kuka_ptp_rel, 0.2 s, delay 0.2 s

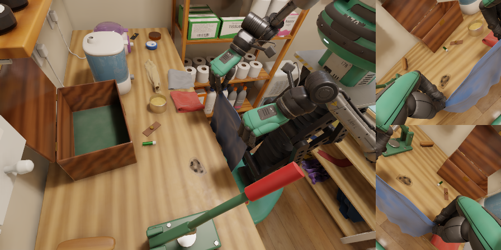R joints 5 29 -30 132 16 -91 33, 349 -101 177, -13 1 -99, 97 20 -12, 0, tips 14 43 125, 20 53 126, 3 49 126, -13 47 122, -28 49 109. L joints 1 27 -27 133 14 -91 29, 344 107 176, -12 -1 -99, -97 19 12, 0, tips 16 -43 124, 23 -49 125, 5 -50 127, -13 -47 122, -28 -49 110. Torso joints 440. Base. Camera 649 362 614, -24 -58 -78, -96 27 10

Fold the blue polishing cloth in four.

R: PTP_REL {A1 2.99, A2 -1.86, A3 -0.32, A4 -7.70, A5 -0.65, A6 6.66, A7 -1.87}
L: PTP_REL {A1 2.94, A2 -1.56, A3 -0.32, A4 -7.60, A5 -0.69, A6 7.09, A7 -1.55}
